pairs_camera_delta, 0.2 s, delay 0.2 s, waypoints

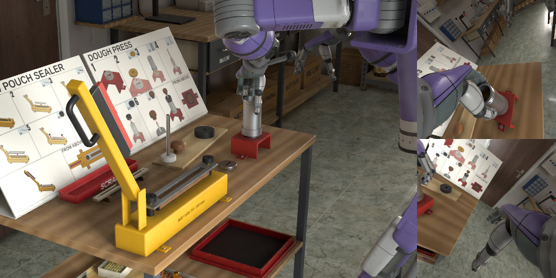R 315 -193 2057, -1 93 36, -82 -22 53, 96, tips 15 -12 123, 21 106 124, 4 106 125, -13 107 122. L 121 -92 1895, -1 94 35, 22 35 -91, 55, tips 16 -11 125, 24 -81 125, 6 -82 126, -10 -40 66. Base. Camera 737, 1 -93 -36

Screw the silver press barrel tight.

R: position x=+0 y=+0 z=+0 | L: position x=-1 y=-1 z=+1 rotation rx=+1.0 ry=-45.7 rz=-17.2 grip=+1 thumb thumb_x=+0 thumb_y=+0 thumb_z=+0 index index_x=+0 index_y=+0 index_z=+0 middle middle_x=+0 middle_y=+0 middle_z=+0 ring ring_x=+0 ring_y=+0 ring_z=-1 | base forward=+0 left=+0 turn_left=+0.0
